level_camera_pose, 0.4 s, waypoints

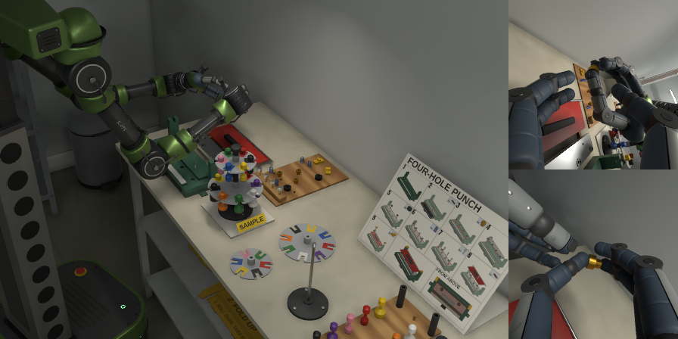R -33 1058 1942, 25 23 94, 86 -50 -11, 8, tips 0 -13 145, 12 10 146, -12 14 147. L -75 1062 1955, 95 13 -30, -5 -84 -53, 43, tips 0 31 145, 12 -30 146, -12 -29 146. Base. Camera 2038, 1 58 81, 100 -2 0
R492764736525523594586450489008t500500500i500500500m500500500 L481766739595513470495416447043t500500500i500500500m500500500 B500500500

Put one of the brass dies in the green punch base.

R492764736525523594586450489004t500503499i500499499m500496499 L485766738595512470494416446034t500495500i500505500m500505500
